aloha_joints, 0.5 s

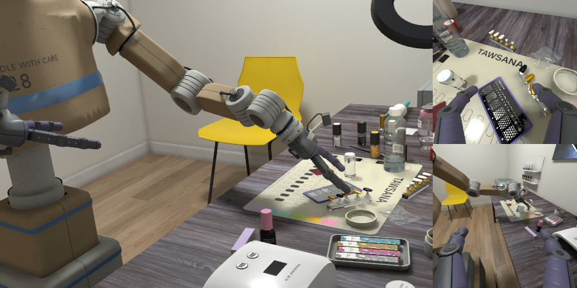R joints 25 61 -22 141 -45 5 167, 316 -111 260, 25 91 -34, 96 -28 -4, 126, tips 0 -74 146, 0 74 147. L joints 41 20 -34 67 0 -66 143, 628 358 45, 61 32 -72, 44 -90 -3, 98, tips 0 57 146, 0 -57 147. Torso joints 459. Camera 1012 -661 496, -55 77 -31, 83 55 -9
[0.723, 0.345, -0.600, 1.167, -0.008, -1.146, 2.498, 0.78, 0.000, 0.057, 0.146, 0.000, -0.057, 0.147, 0.442, 1.067, -0.379, 2.454, -0.784, 0.079, 2.914, 1.00, 0.000, -0.074, 0.146, 0.000, 0.074, 0.147, 0.459]

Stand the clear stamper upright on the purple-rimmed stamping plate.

[0.730, 0.350, -0.589, 1.202, -0.013, -1.184, 2.485, 0.78, 0.000, 0.058, 0.146, 0.000, -0.058, 0.147, 0.442, 1.067, -0.379, 2.455, -0.784, 0.078, 2.915, 1.00, 0.000, -0.074, 0.146, 0.000, 0.074, 0.147, 0.459]
